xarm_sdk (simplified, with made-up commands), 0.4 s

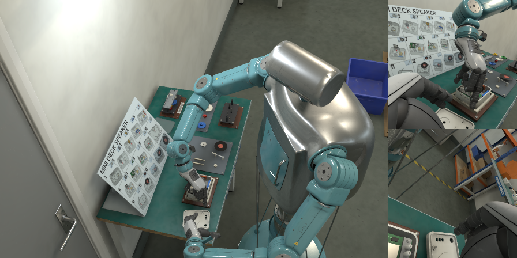R 396 -85 879, 16 10 -98, -49 87 1, 67, tips 15 -10 124, 15 101 125, 6 44 75. L 398 85 938, -64 -37 -67, -50 86 0, 96, tips 15 12 123, 21 -106 124, 4 -106 125. Base. Camera 556 856 2367, -12 -65 -75, -97 25 -6
right.set_servo_cartesian([395.7, -85.4, 878.9, 179.3, 10.7, -150.6])
right.set_gripper_position(596)
right.move_thumb(14.8, -9.7, 123.8)
right.move_index(14.9, 101.4, 125.1)
right.move_middle(6.3, 43.8, 74.6)
left.set_servo_cartesian([397.7, 85.1, 938.4, 179.9, -47.8, -149.6])
left.set_gripper_position(850)
left.move_thumb(15.1, 11.9, 123.1)
left.move_index(21.2, -105.6, 124.3)
left.move_middle(4.1, -106.2, 125.3)
base.move(0.0, 0.0, 0.0)

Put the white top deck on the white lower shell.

right.set_servo_cartesian([402.1, -66.2, 874.7, 179.2, 1.3, -164.9])
right.set_gripper_position(592)
right.move_thumb(14.9, -9.5, 124.2)
right.move_index(14.8, 103.3, 124.9)
right.move_middle(6.3, 43.9, 74.6)
left.set_servo_cartesian([397.7, 85.2, 938.4, 179.9, -47.8, -149.6])
base.move(-0.2, 0.0, 0.0)
